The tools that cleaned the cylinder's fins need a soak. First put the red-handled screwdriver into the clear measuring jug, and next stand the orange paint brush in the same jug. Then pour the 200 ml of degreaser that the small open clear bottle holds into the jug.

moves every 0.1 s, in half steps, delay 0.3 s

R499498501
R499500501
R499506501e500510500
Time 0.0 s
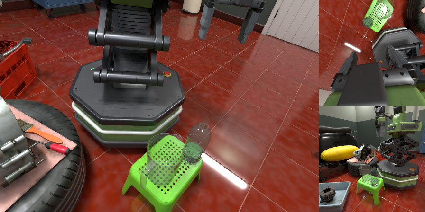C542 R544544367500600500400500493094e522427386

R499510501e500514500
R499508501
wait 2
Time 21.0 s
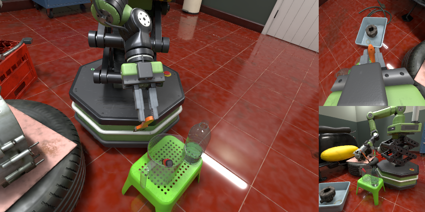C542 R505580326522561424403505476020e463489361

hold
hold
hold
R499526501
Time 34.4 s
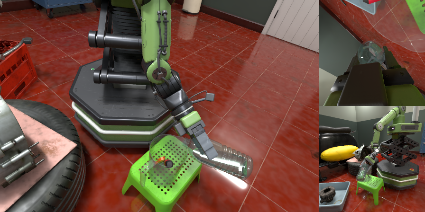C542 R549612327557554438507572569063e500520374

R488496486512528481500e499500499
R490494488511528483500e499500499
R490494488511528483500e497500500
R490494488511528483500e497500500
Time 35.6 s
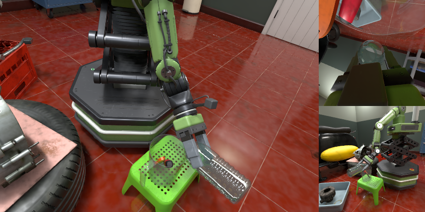C542 R543611319537552423565544562063e499520374

R497484500491504492500e510502504
R497484500491502495500e510502504
R499484499491502495500e509500505
R497486500494502495500e507502504
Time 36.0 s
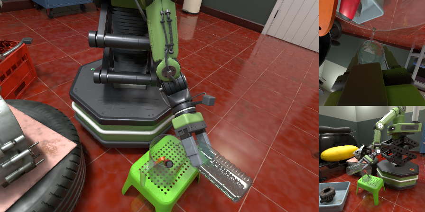C542 R543608319538546420569543558063e501520375

R496488502494502495500
R497486500494502495500
R497486500496502496500
R497484500496502496500
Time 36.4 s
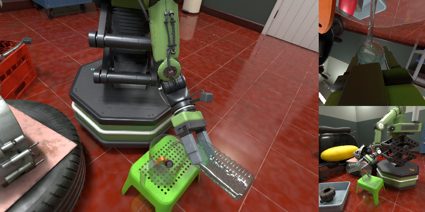C542 R542606319539541417572543555063e503520375

R497486500494502495500
R497486500494502495500
R497486500496502496500
R497484500496502496500
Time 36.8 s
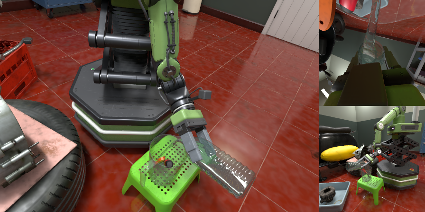C542 R542604319538537415574543552063e503520375

R497486500496502496500
R499486501493502496500
R499486501493502496500
R497486500496502496500
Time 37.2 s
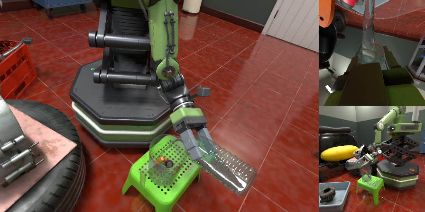C542 R541601318538533414576542550063e503520375

R497486500496502496500
R496482502494502495500
R497480503493502493500
R496478502491502492500
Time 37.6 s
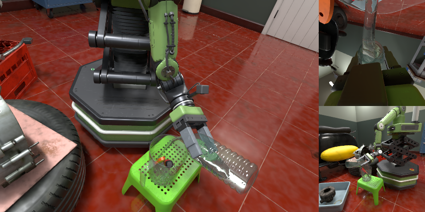C542 R541599318538528412578542547063e503520376

R496478502491502492500
R496476502491502492500
R496476502490504493500
R496478502491504495500
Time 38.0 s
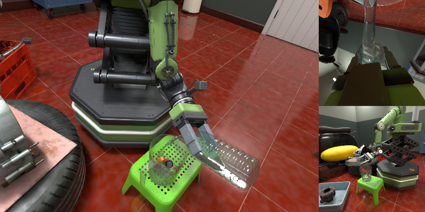C542 R540596319538523410580541544063e503520376

R496478502493502493500
R494476500491502492500
R494474503490502490500
R493472505488502492500
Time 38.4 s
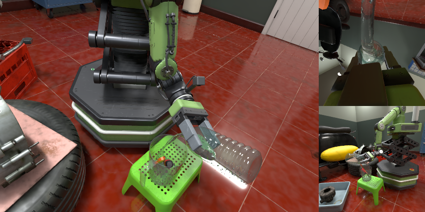C542 R540592319536515408583539539063e504520376

R493470505488502492500
R494468503488504489500
R494468503488504489500
R493470505488502492500
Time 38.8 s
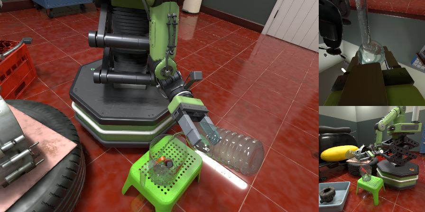C542 R539587319536507407586537536063e505520377

R495470506488502492500
R496476504491502492500
R496482502493502493500
hold
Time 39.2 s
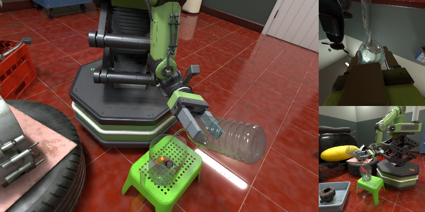C542 R538581320534497406589534531063e507520377

R499494501
hold
R500496500500500500504
hold
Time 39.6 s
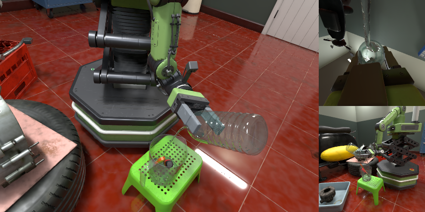C542 R537578320533491406591531529063e507521378

hold
hold
hold
hold
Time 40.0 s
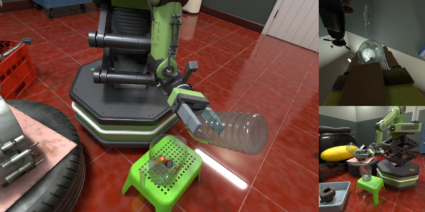C542 R537577320533491406591531529063e507520378

hold
hold
hold
hold
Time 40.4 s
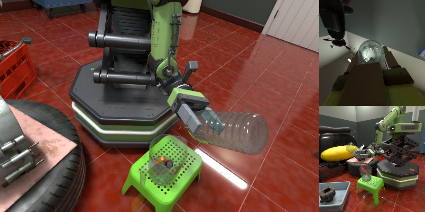C542 R537577320533491406591531529063e507520378

hold
hold
hold
hold
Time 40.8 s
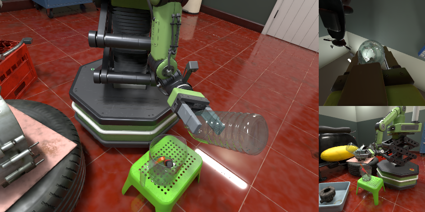C542 R537577320533491406591531529063e507520378

hold
hold
hold
hold
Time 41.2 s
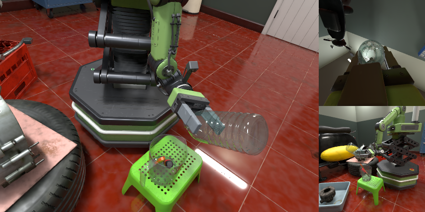C542 R537577320533491406591531529063e507520378

hold
hold
hold
hold
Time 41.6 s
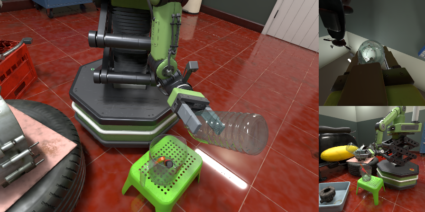C542 R537577320533491406591531529063e507520378

hold
hold
hold
hold
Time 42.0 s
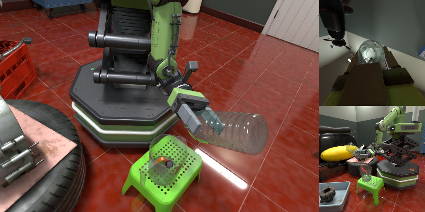C542 R537577320533491406591531529063e507520378

hold
hold
hold
hold
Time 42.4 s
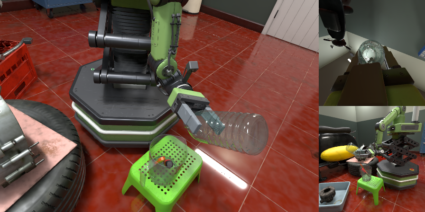C542 R537577320533491406591531529063e507520378

hold
hold
hold
hold
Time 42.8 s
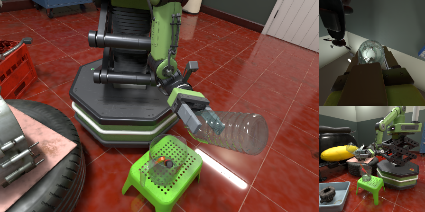C542 R537577320533491406591531529063e507520378

hold
hold
hold
R501502501502502510500
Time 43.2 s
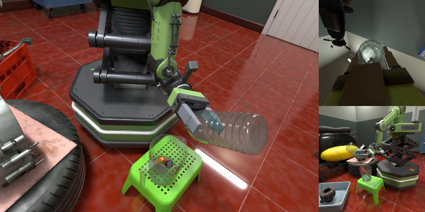C542 R537577320533491406591531529063e507520378

R504506498504504520500
R507510498505504530500
R508514497508504535500
R508516497509502538500
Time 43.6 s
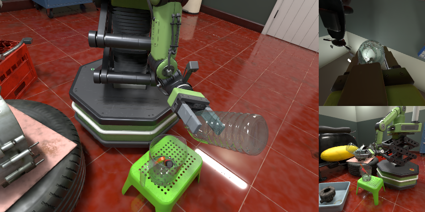C542 R537578320533492406590534528063e507520377

R508516497509500538500
R510516498509500538500
R511514500510498536500
R513512501510496536500
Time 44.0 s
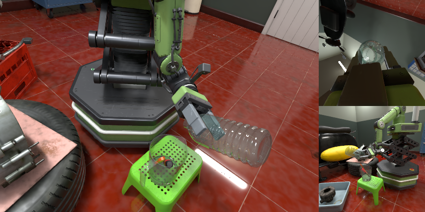C542 R539581319530505405580553528063e507516374

R514510502510494536500
R517508505510492536500e499474486
R517506505510490536500
R519506506511490535500
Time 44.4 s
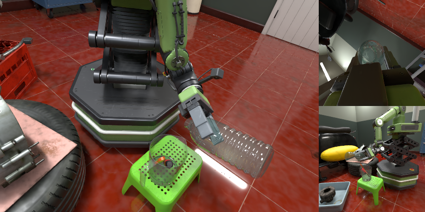C542 R542585319528519406562571533063e505512371

R517506508511488535500
R517506511510486534500
R516506512510484534500
R516506515510482534500
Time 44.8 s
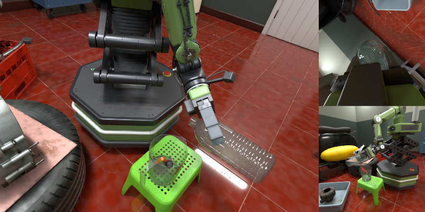C542 R545587320527533410539582542063e505507369

R516506515508480532500
R516508518510478531500
R515508519508478529500
R512506519508478529500e524476500
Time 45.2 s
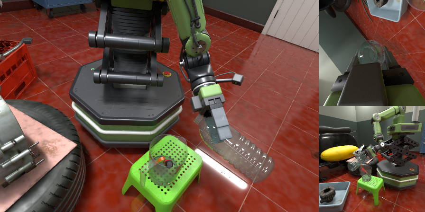C542 R549589322527547416512585551063e504504367

R512508522508476529500e527478503
R512508522505474530500
R509510522505474527500
R508510524505472527500
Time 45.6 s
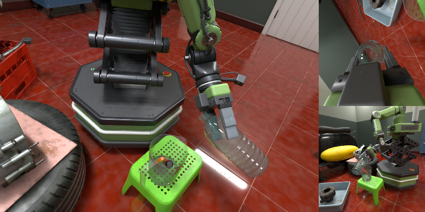C542 R552591326529558424485582556063e508499367

R507510525504472525500
R507512525502470524500
R507512525504470523500
R504512525504470523500
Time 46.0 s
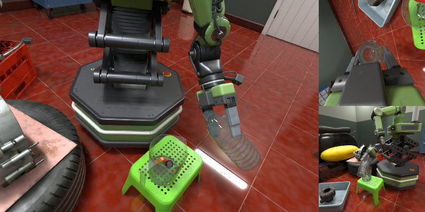C542 R555594331530567432458573553063e513495367

R502512527501468523500
R501512525499466521500
R501514525501468520500
R500516524499468518500
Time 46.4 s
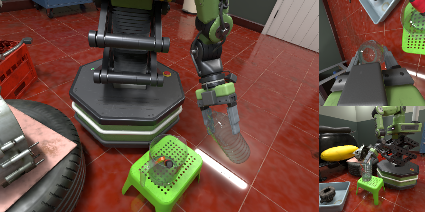C542 R556597336532574440435563543063e518492369

R497516524499466518500
R497514524498464517500
R497514521498464517500
R497516521496466516500
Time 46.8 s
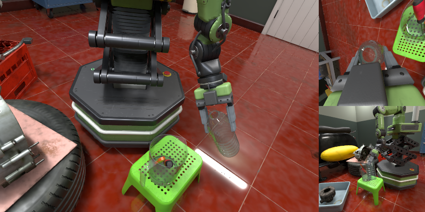C542 R556601341534578448418552525063e522491371

R495516520495466514500
R495516520493464513500
R495516517493464513500
R494516516493464513500
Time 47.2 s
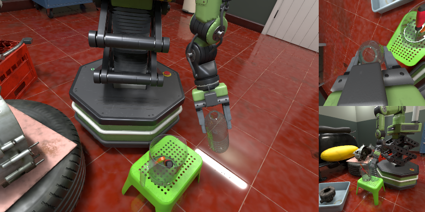C542 R556605346536582456409541501063e525492373

R494516516495464512500
R495516514493464510500
R495516512492464509500
R493516510490464507500
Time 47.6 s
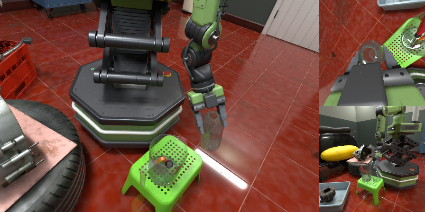C542 R555609349539584461408531475063e528494376

R493514510490462507500
R495514509489462506500
R496514507489464506500
R497512506489464503500
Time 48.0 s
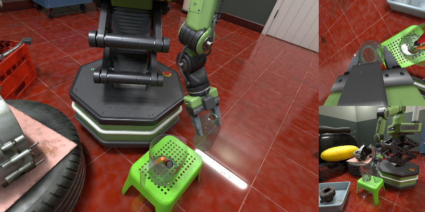C542 R554613352542585468416523450063e528499378

R499512504489464503500
R499512504489464503500e498530514
R499510504487464502500e496530513
R500510503487462502500e492530509
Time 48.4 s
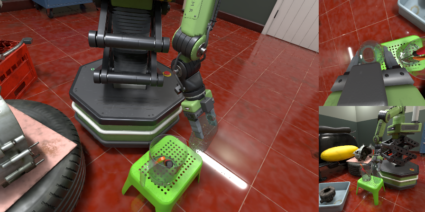C542 R553616353547584473433514428063e528504380

R499510501489464500500e485530505
R497514497490468499500e476536505
R491522495490474499500e469540504
R490528496493484499500e465538503
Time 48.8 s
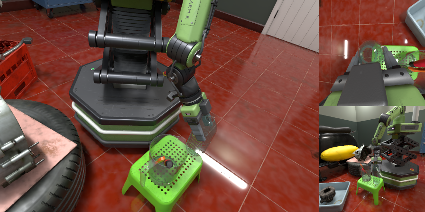C542 R553619354551583479455506411063e527510382

R489526498497494500500e457528490
R491516498e461514483
R493508496500500500528e470506486
Re486502492
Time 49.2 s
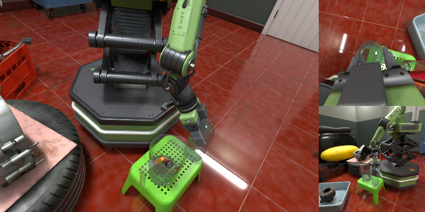C542 R552624353555582484472500404063e521518383

hold
hold
hold
hold
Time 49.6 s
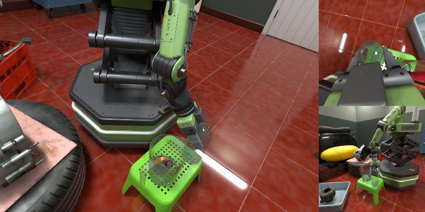C542 R551627353555582485473500404066e515519381

hold
hold
hold
hold
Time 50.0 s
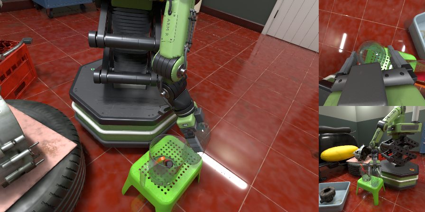C542 R551627353555582485473500404091e515519380

hold
R499494501
R490472505
R480446506
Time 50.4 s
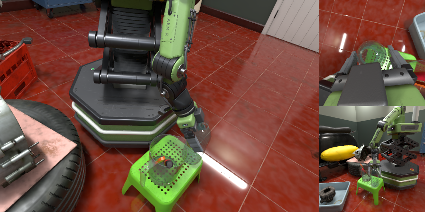C542 R551627353555582485473500404091e515519380

R476420505502500507500
R475406507505500513500
R479396508505500515500
R479398508505500518500
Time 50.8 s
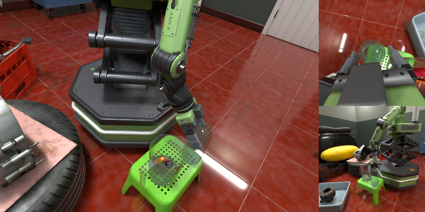C542 R549622353555582484473500404091e518514378

R486416506506500517500
R489440503505500513500
R494466503
R497486503
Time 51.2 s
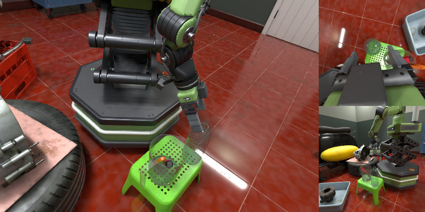C542 R544602355546588486472499404091e529492376

hold
hold
hold
hold
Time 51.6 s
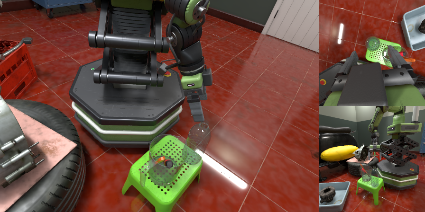C542 R543594355541590488472500404091e532483376

hold
hold
hold
hold
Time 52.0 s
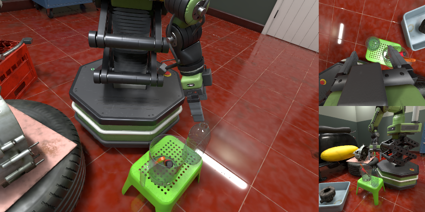C542 R543594355541590488473500404091e532483376

hold
hold
hold
hold
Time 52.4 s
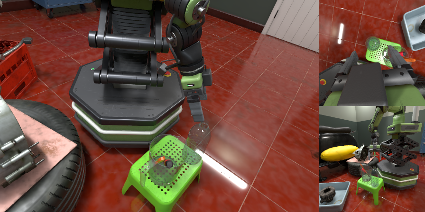C542 R543594355541590488473500404091e532483376

hold
hold
hold
hold
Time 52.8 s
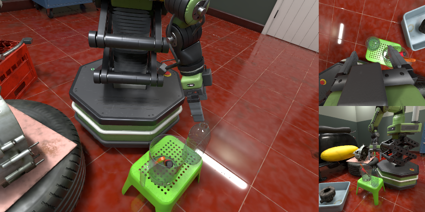C542 R543594355541590488473500404091e532483376

hold
hold
hold
hold
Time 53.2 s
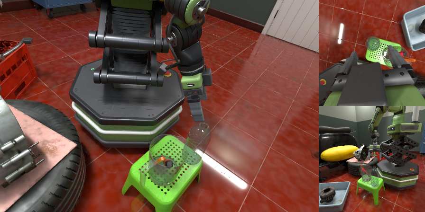C542 R543594355541590488473500404091e532483376

done
